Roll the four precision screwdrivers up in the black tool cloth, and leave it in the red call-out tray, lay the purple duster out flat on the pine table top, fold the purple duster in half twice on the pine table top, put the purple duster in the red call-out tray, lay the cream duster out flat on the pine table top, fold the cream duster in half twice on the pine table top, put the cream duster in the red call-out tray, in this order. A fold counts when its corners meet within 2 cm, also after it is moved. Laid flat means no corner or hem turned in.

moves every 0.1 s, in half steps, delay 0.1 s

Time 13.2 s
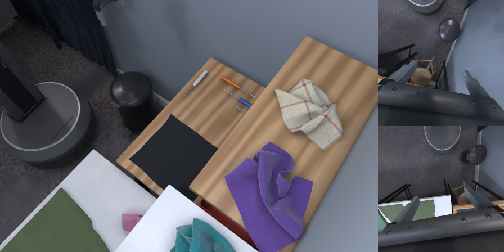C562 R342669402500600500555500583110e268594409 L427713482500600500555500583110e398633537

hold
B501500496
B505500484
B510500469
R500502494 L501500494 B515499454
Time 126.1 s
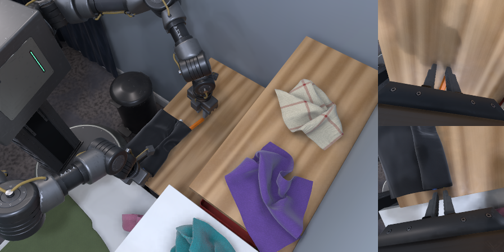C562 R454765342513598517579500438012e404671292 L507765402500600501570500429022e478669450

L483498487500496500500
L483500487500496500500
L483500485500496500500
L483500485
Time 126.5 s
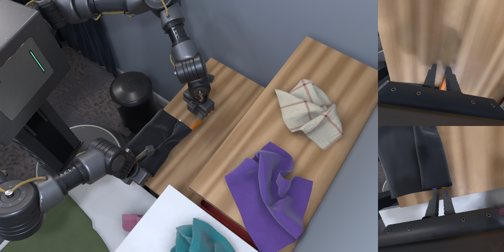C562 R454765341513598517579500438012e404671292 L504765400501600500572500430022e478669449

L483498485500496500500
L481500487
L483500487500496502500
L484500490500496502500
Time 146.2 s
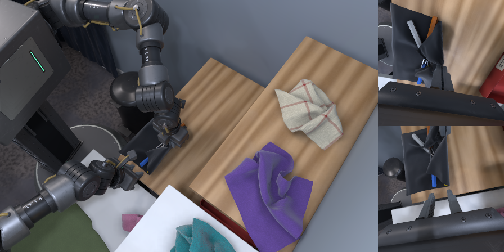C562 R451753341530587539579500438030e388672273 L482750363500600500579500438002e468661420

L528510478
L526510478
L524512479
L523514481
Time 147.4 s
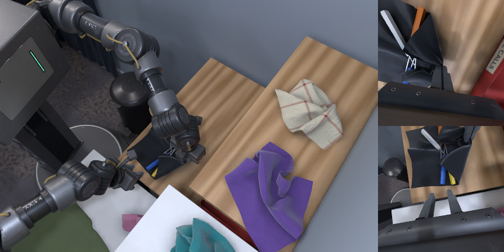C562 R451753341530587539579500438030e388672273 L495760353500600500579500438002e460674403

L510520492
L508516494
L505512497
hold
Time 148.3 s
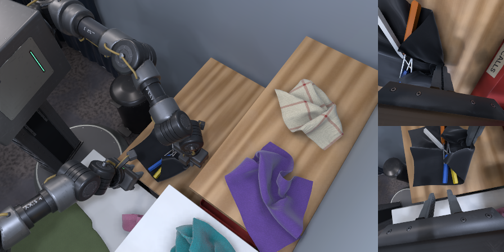C562 R451753341530587539579500438030e388672273 L497764352500600500579500438009e458678400

hold
hold
hold
hold
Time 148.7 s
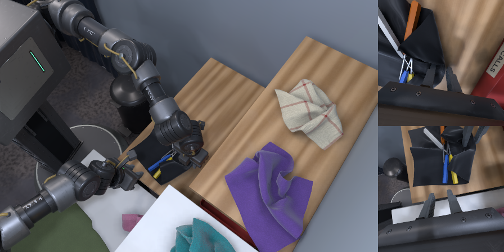C562 R451753341530587539579500438030e388672273 L497764352500600500579500438026e458678400

hold
hold
hold
hold
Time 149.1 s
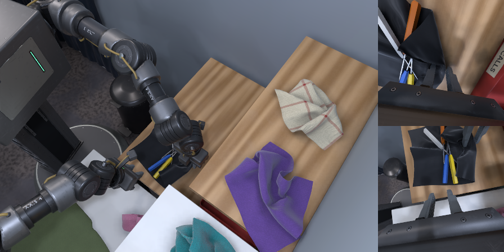C562 R451753341530587539579500438030e388672273 L497764352500600500579500438026e458678400

L501484502
L501468502
L502458507
L501460513502500500500
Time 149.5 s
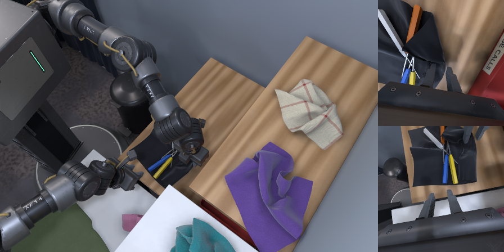C562 R451753341530587539579500438030e388672273 L497759352500600500579500438026e459674401

L500466523
L498474532500500500503
L498478541e531460555
L496480547
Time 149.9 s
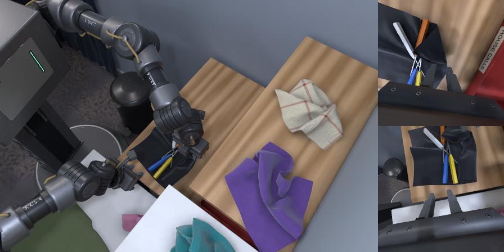C562 R451753341530587539579500438030e388672273 L497753358500600500579500438027e463667409

L496480548
L496480548
L496482547
L497484545
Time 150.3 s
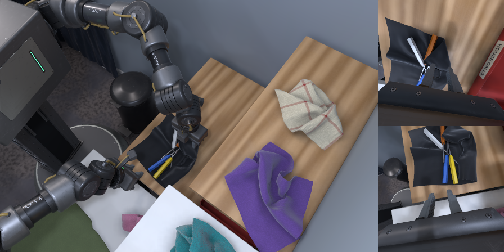C562 R451753341530587539579500438030e388672273 L496749368500600500579500438029e468662421

L497488530
hold
hold
hold
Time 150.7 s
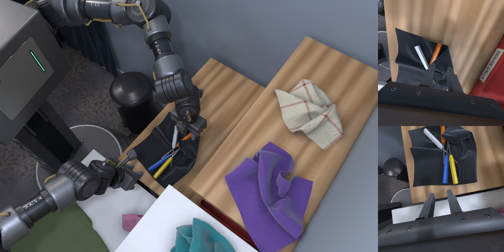C562 R451753342530587539579500438030e388672273 L496747372500600500579500438029e470660425

hold
R498500516490500506497 L482506522
R496502532482500514496 L462514546500500500496
R497504545477500517500 L454518559
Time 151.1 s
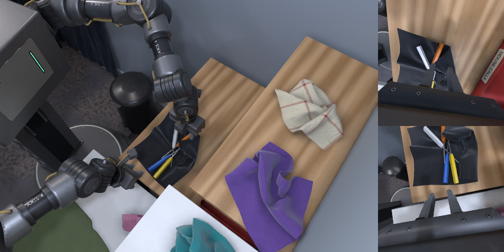C562 R451753343528589536579500438030e390671275 L493748374500600500579500438029e471660427

R496504547477500519500 L454518561500500502496
R496504542477500519500 L452518558
R495504538477500519496 L451518554502500500495e511500554
R494504540477500519500 L456518551
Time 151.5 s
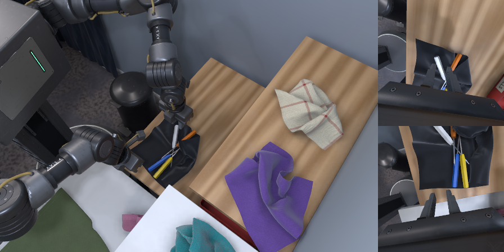C562 R450754352516597521579500438022e402665290 L484752386500600500579500438025e475661441

R496504542477500517500 L462518546
R496506540477500517500 L473522534500500502500
R497510534477500517500 L482526520
R499514527485500511500 L492528508
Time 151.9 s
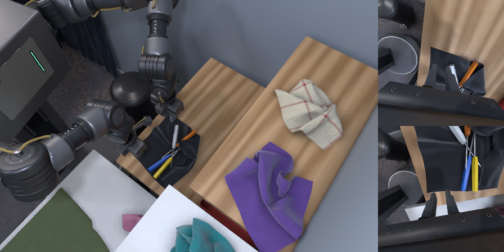C562 R449755361502600503579500438022e413661314 L476757394500600500579500438020e477663450

R502520517495500505497 L498526501
R502526509 L498526500
R504528507 L498528500
R506528510 L500528500
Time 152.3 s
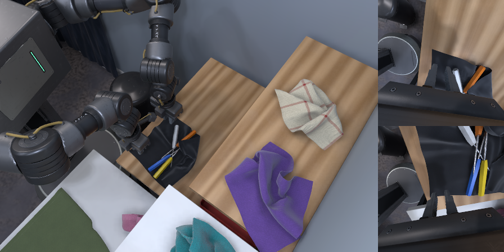C562 R450760363500600500579500438019e415664320 L476763395499600500579501438020e478667449

R503528511 L500526502
R504526509 L500516502
R505524505
R503516503
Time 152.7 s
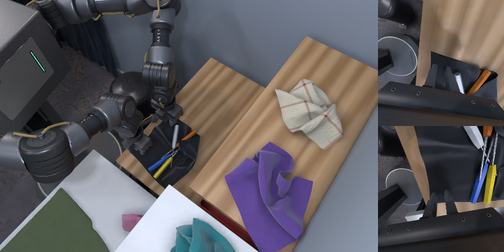C562 R450765365500600500579500438019e417668322 L476766395500600500579501438020e478669449

L500502500
hold
R500502500
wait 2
R499502498 L503502505
R498502493 L504502507
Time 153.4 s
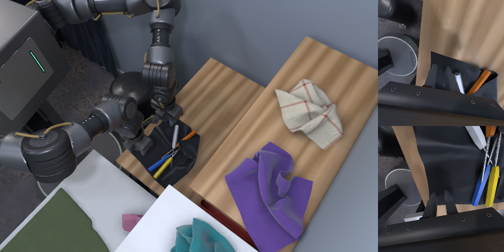C562 R451766365500600500579500438019e417669322 L476766395500600500579501438020e478669449

R496502491 L504502509
R496502491 L504502509
R496502493 L506502510
R498502493 L504502507
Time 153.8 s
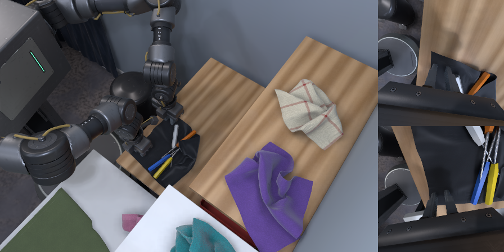C562 R450766364500600501579500438019e416669320 L477766397499600500579500438020e478670451

hold
hold
R499502498
hold
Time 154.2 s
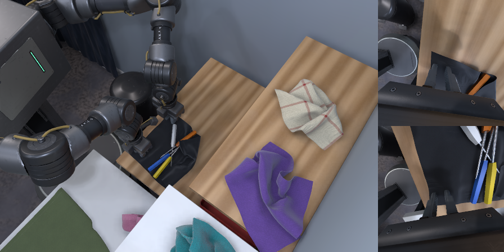C562 R450766364500600501579500439019e416669320 L477766397499600500579500438020e478669452

hold
R499480496498500500503e497478503 L506480501500500500503
R500460492498500500505 L510460501500500498506
R503448488 L511448497
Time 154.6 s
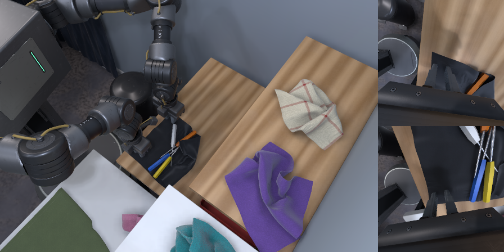C562 R450764363500600500579500439023e416667320 L478764397499600500579500438022e478669452

R504454484 L512454493
R510464478507496496500 L523464481500504500500e492472483
R517476473515492489500 L532478473500508500500
R521486466518488484500 L536486464500510500500
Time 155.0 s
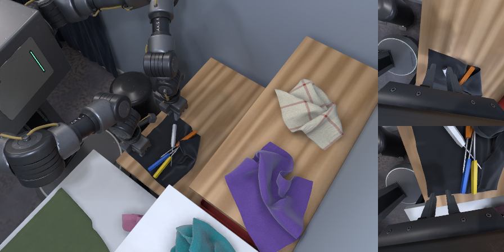C562 R452755359504600504580500441024e412660313 L483755394500600500577500436026e476661450

R521490464520488485503 L537488460500510500500
R521490464520488485500 L537490460500510500500
R521490466520488485500 L538492462500510500503
R521492466518488484500 L538492462500510500500
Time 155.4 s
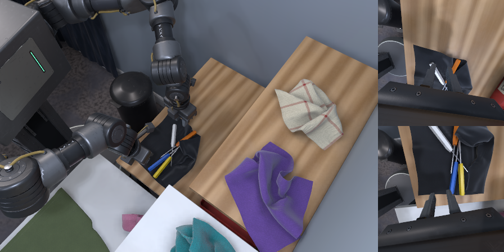C562 R456753353513598517585499447027e408661301 L489753387500600500573500432026e475661444

R521492466518488486500 L538492464500508498500
R514494477511492490500 L524494477500506498500
L508498492
hold
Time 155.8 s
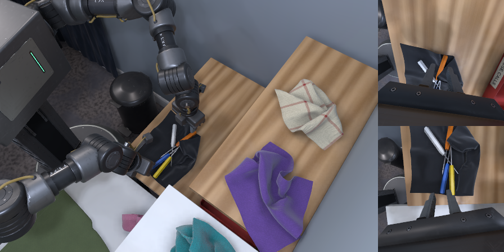C562 R459751347519594528588496453027e401664290 L495752381500600501569500428029e473661435

hold
hold
hold
L505514497500504500496
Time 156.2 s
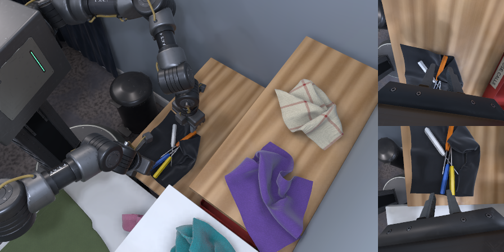C562 R459751347519594528588496452027e401664290 L495752381500600500569500428029e473661435

L509528498500508502500
L511534497500510502497
L511530497498510500500
L507528498
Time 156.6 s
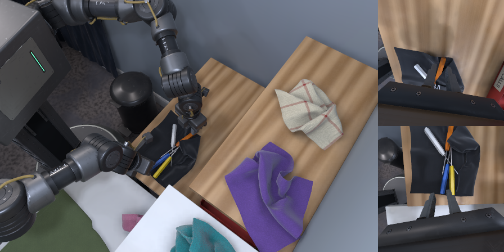C562 R459751347519594528588496452027e401664290 L497757381499600500565500424022e474664433

L504524499
L500522498500502500500
L500522500
L500520500500500500500
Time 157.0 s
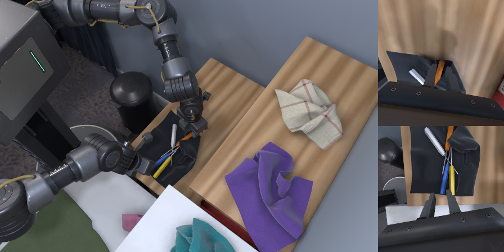C562 R459751347519594528588496452027e401664290 L498763380500600500563500422022e474669432

L500518500
hold
hold
L500500500
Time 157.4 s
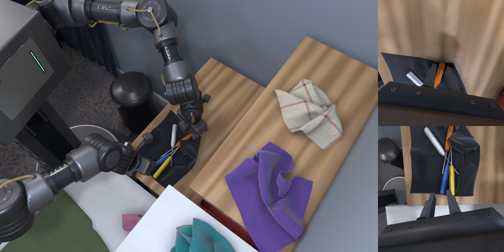C562 R459751347519594528588496452027e401664290 L498765380500600500563500423022e475670432

hold
hold
L500500500500500500496
hold
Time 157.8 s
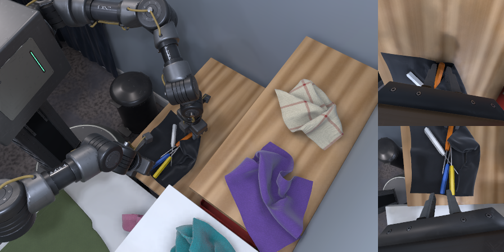C562 R459751347519594528588496452027e401664290 L498765380500600500563500423022e475670432

hold
hold
L500500500500500500496
hold
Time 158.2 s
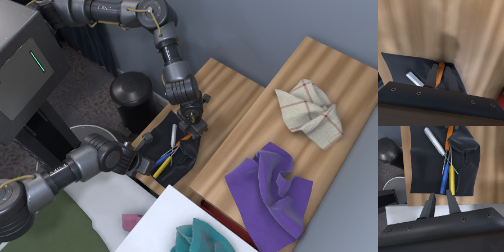C562 R459751347519594528588496452027e401664290 L498765380500600500563500423015e475671432

L500500500500500500496
hold
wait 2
L500490502e498486500
L500480502
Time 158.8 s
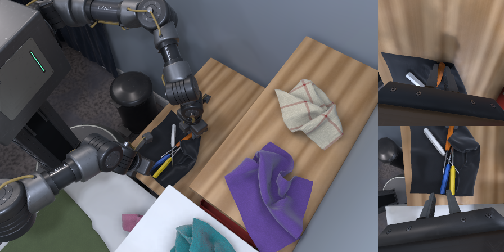C562 R459751347519594528588496452027e401664290 L498765380500600500563500423015e475671432

L500476500
L503480497
L508486492499500498500
L514492487497500495500
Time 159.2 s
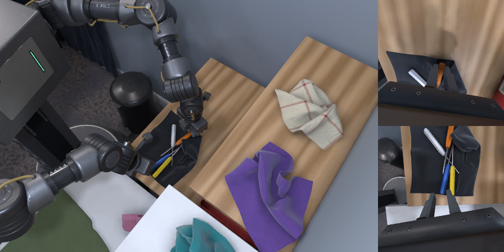C562 R459751347519594528588496452027e402664290 L498761380500600500563500423015e474667432

L517496484496500493500
L517498482496500493500
L517498482495502495500
L519498480495502495500
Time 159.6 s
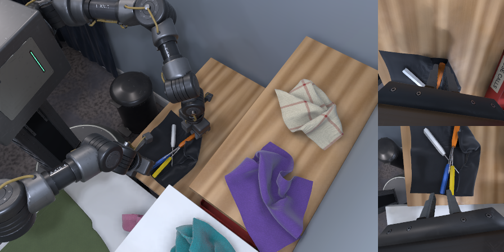C562 R459751347519594528588496452027e401664290 L502760377504600497563495423015e473667430

L519498480494500492500
L519500480494500492506
L519498482494500492500
L519498482495500495500
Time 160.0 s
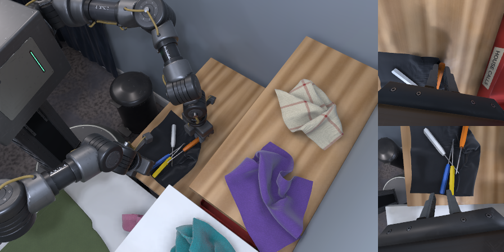C562 R459751347519594528588496452027e401664290 L506760373509599493562489423015e473668429

L519498480496500493500
L520500478494500492500
L520500478494498492500
L519498480494498492500
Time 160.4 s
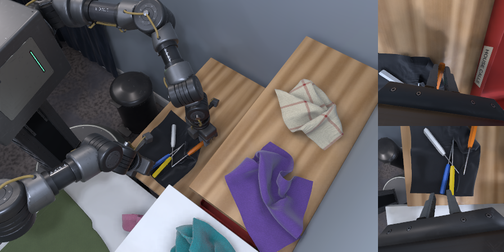C562 R459751347519594528588496452027e401664290 L510760369514598489562483423015e473669427

L519500480494498492500
L519500480494500492500
L521500481494500492500
L519498482494498492500
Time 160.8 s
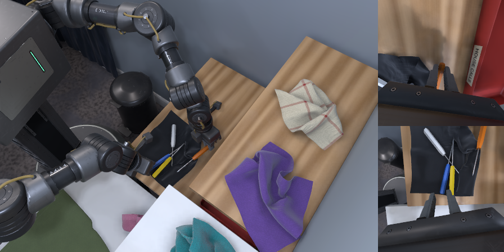C562 R459751347519594528588496452027e401664290 L513760365518597486562478425015e472671426

L511498488495498495500
hold
hold
L500500500
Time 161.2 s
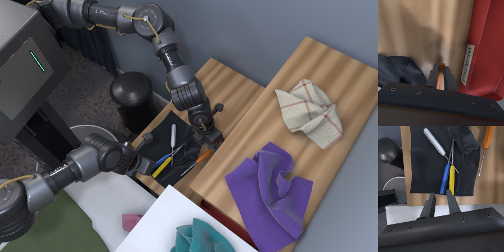C562 R459751347519594528588496452027e401664290 L516760363522596483561473426015e472671425

hold
L506500510501498504500
L516502525506494510500
L525502539507490512500
L526504544509490515500
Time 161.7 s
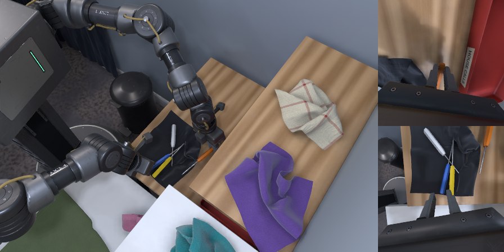C562 R459751347519594528588496452027e401664290 L518760366518597486564477427015e472673424

L526502544509490515500
L523504539509488515500
L519506532509490513500
L513510524508496510500
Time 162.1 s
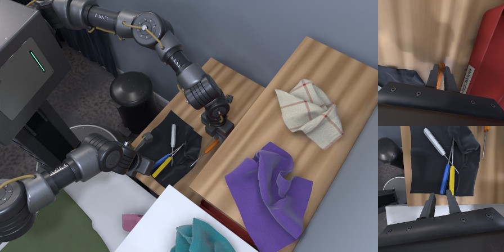C562 R459751347519594528588496452027e402664290 L523761373510599492571487431015e471675420

L506514516506498508500
L503516513506500508500
L500514508505500505500
L501508504503500503500
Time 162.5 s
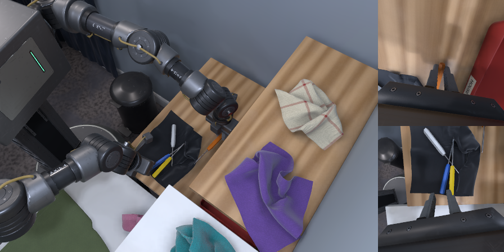C562 R459751347519594528588496452027e401664290 L525764378503600497573496432015e466684411

L500504502501500502500
hold
L500500500
hold
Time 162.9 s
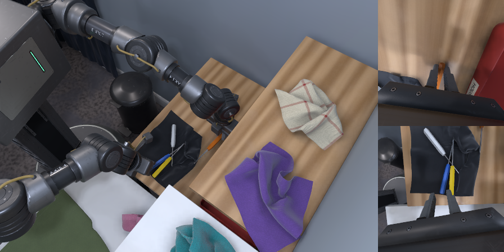C562 R459751347519594528588496452027e401664290 L525764378501600498573498432015e466685410

hold
L500498500500500500511
hold
hold
hold
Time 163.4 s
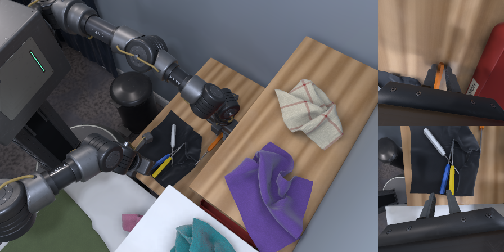C562 R459751347519594528588496452027e401664290 L525764378501600498573498432026e466685410

hold
hold
L498484501502498500500
L495470505
L489462503503498503500
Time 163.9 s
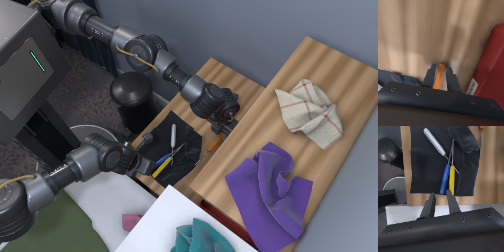C562 R459751347519594528588496452027e401664290 L524762378501600499573498432026e466683410

L480468505503494503500
L460478502503484503500e517452531
L444486502502472500500
L428488500500466500500
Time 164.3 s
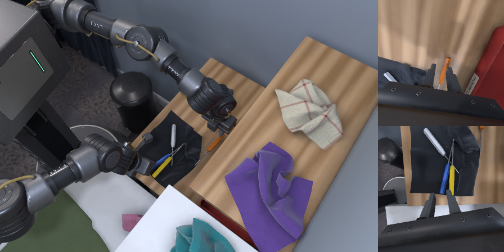C562 R459752347519594528588496452027e402664290 L517757379500600501580501441026e469674416

L421490501498464500500e530466576
L418492500500464500500e521470565
L416494499500464500500e512472549
L416496499500464502500e508478535
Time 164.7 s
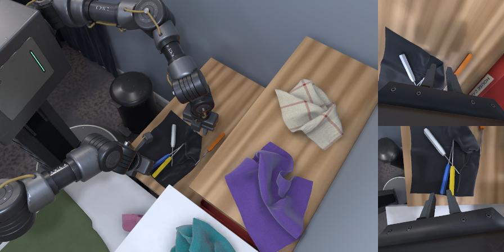C562 R459751347519594528588496452027e401664290 L503755379501600500592499460026e473669428

L418498500500462502500e506484526
L422500499500462502500e502486515
L430502499500466502500e500488508
L446510501501478502500
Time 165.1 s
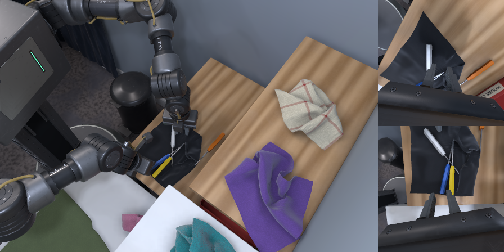C562 R459751347519594528588496452027e401664290 L487755378501600500599499485026e474665434

L467516502
L481522501
L489522501
L494514500
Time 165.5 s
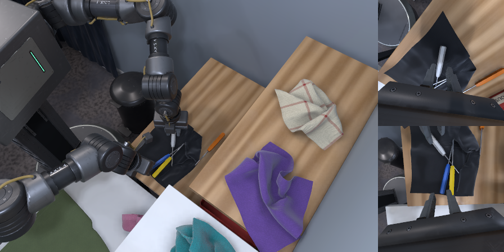C562 R459751347519594528588496452027e401664290 L480759378500600501600500491026e474666434

hold
L498500500
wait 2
L500508500
L500514498498498500500
